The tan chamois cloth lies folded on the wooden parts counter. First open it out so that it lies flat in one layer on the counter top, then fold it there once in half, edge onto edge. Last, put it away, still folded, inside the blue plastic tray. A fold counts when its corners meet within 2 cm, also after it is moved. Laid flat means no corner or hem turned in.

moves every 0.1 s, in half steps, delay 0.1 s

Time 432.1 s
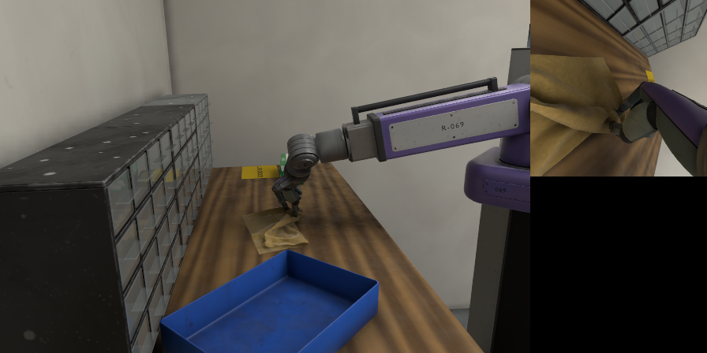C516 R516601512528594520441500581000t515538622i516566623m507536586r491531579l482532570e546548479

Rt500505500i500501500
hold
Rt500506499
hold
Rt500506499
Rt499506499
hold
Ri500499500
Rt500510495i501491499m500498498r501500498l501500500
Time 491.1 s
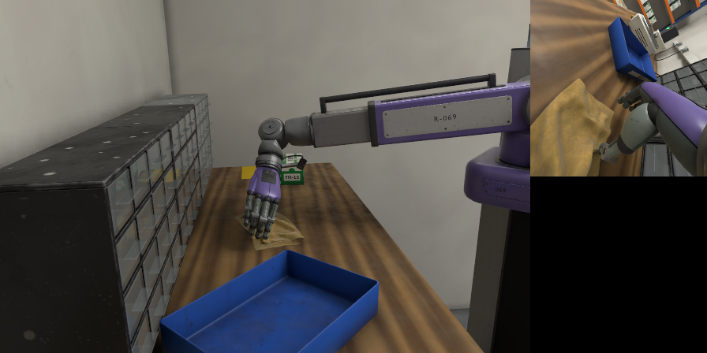C516 R496595475472596497507499400081t515500622i521595622m504595623r488596619l472595602e529543498

R502494502500538490500t500510500i500489501m500488500r500489500
R502494502500538490500t500508500i500489500m500488500r500489500l500494502
R502492502500538490500t500506500i500491500m500493500r500494500l500492502
R502492502500538492500t500505500i500493500m500495500r500495500l500490502
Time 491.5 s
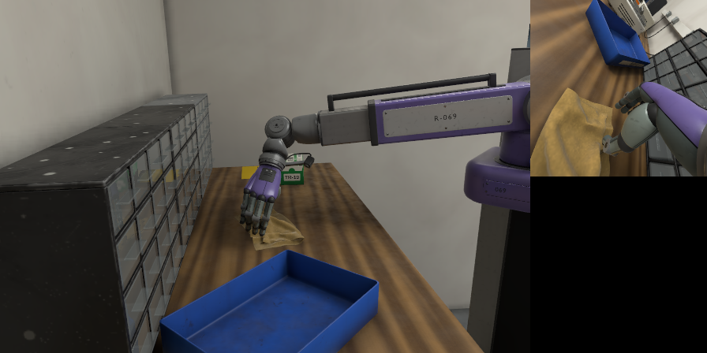C516 R497594476480598504478500402053t515512622i521580623m504579623r488580620l472587605e533542496

R502494502500538492500t499506500i500498500m500497500r500496500l500492502
R502494502500538490500t500498500i500497500m500498500
R500494502500538490500t500504498i500495499m500496499
R500494502500538490500t500498500i500499500m500499500
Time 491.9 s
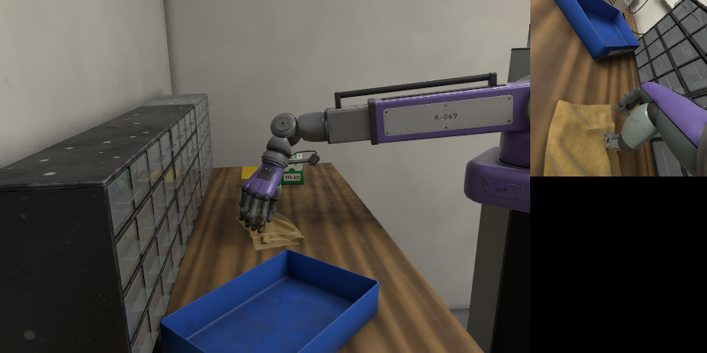C516 R497594477487599508457502410044t515517622i521576623m504576623r488576620l472578607e537540494

R500494502500538492500t500503500
R501494504500538490500t500503500i500501500m500499500
R501494504500538490500t501511498i500495499m500497499
R501494504500538490500t500502500i500501500m500501500
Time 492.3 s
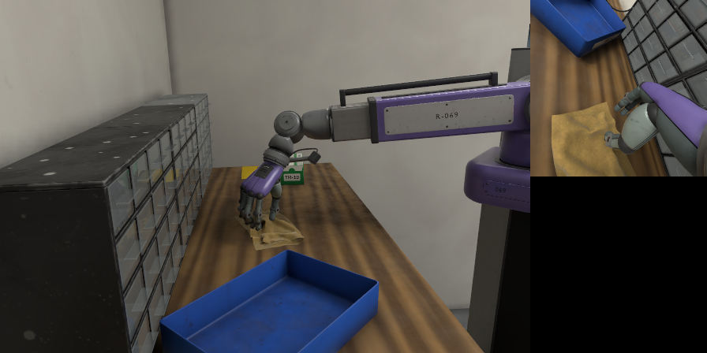C516 R497592477497599510433506426040t515519622i521574623m504574623r488576620l472577607e539539491

R502494502500538490500
R502494502500538490500
R502494502500538490500m500501500
R501494504500538490500
